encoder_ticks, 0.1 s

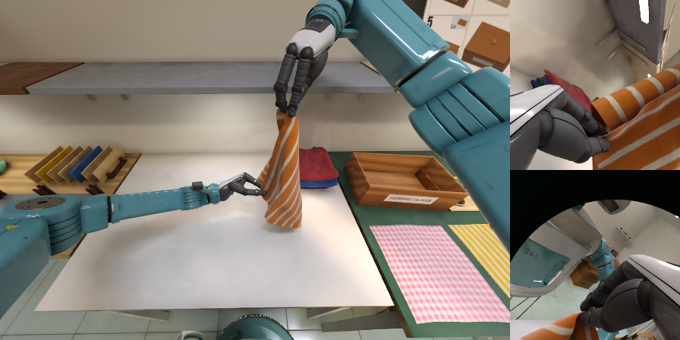R joints 104 13 -62 52 142 -115 -73, 446 -63 1198, -29 23 -93, -72 58 37, 0, tips 13 40 125, 22 50 126, 4 47 123. L joints 69 33 -99 82 27 34 125, 473 -25 923, -42 -91 0, -91 42 0, 0, tips 16 -42 124, 22 -50 126, 5 -47 125. Torso joints 281. Base. Head 0 46. Camera 159 0 1337, 70 0 -72, 0 -100 0
3232,2200,1346,2641,3659,738,1220,0,13,40,125,22,50,126,4,47,123,2837,2429,917,2986,2352,2435,3473,0,16,-42,124,22,-50,126,5,-47,125,281,0,0,2048,2048,2569

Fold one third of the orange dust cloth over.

3232,2199,1346,2640,3659,738,1219,0,19,74,108,18,27,114,5,40,119,2837,2429,917,2986,2352,2435,3473,0,19,-72,108,18,-28,115,5,-37,119,281,0,0,2048,2048,2567
